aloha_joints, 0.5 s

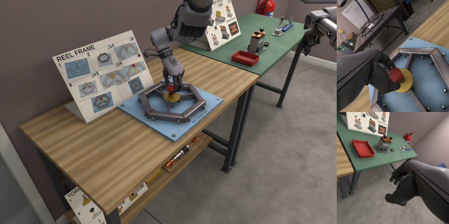R joints 14 6 78 -2 -56 14, 564 -343 1047, 0 -1 -100, 98 -22 0, 36, tips 15 21 124, 23 73 125, 5 73 126, -11 40 66, -27 38 59. L joints 30 9 39 26 -102 -152, 406 320 946, 1 -1 -100, 80 60 0, 38, tips 15 -21 124, 23 -75 125, 5 -74 125, -12 -43 55, -28 -40 51. Torso joints 754. Base. Camera -539 378 1546, 79 -4 -62, -4 -100 1
[0.518, 0.152, 0.685, 0.456, -1.773, -2.654, 0.39, 0.015, -0.021, 0.124, 0.023, -0.075, 0.125, 0.005, -0.074, 0.125, -0.012, -0.043, 0.055, -0.028, -0.040, 0.051, 0.241, 0.111, 1.363, -0.043, -0.975, 0.242, 0.38, 0.015, 0.021, 0.124, 0.023, 0.073, 0.125, 0.005, 0.073, 0.126, -0.011, 0.040, 0.066, -0.027, 0.038, 0.059, 0.754, 0.000, 0.000, 0.000]

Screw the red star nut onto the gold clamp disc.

[0.564, 0.098, 0.583, 0.265, -1.771, -2.883, 0.24, 0.018, -0.057, 0.111, 0.021, -0.053, 0.119, 0.005, -0.056, 0.119, -0.012, -0.043, 0.055, -0.027, -0.040, 0.051, 0.241, 0.112, 1.364, -0.041, -0.977, 0.241, 0.38, 0.015, 0.021, 0.124, 0.022, 0.072, 0.125, 0.005, 0.072, 0.126, -0.011, 0.040, 0.066, -0.027, 0.038, 0.059, 0.754, 0.000, 0.000, 0.000]
